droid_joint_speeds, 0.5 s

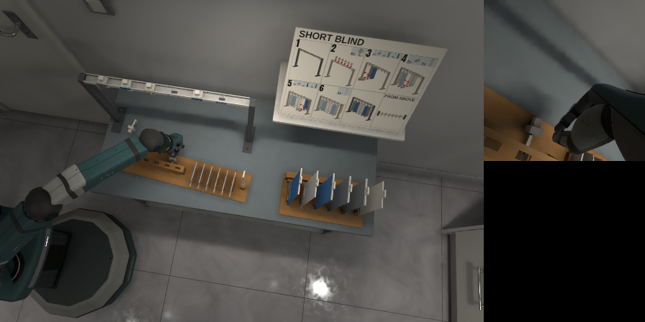R joints -46 59 44 57 -29, 556 504 77, 5 -37 -93, 33 88 -33, 0, tips 14 41 123, 17 53 125, 6 44 68. Torso joints 474. Base. Camera 853 171 1316, -3 27 -96, 99 16 1

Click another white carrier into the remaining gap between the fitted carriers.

[-0.02, -0.01, 0.01, 0.09, -0.43, 1.00, 0.000, 0.000, 0.000, 0.000, 0.000, 0.000, 0.000, 0.000, 0.000, 0.000, 0.000, 0.000, 0.000]
